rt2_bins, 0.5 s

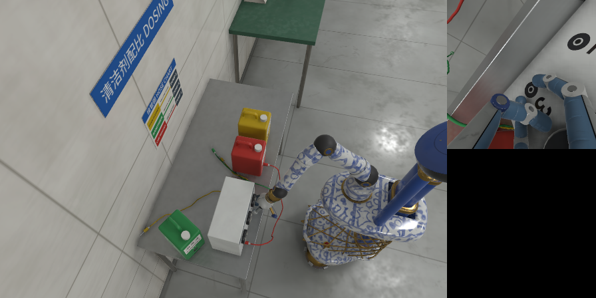R 555 212 861, 42 10 -90, 88 19 43, 37, tips 0 29 102, 23 13 147, -21 11 149. Base. Camera 420 863 2559, 21 -48 -85, -95 -29 -8

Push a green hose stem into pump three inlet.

0 128 128 128 128 128 128 174 128 128 128 128 128 128 124 130 124 128 128 128
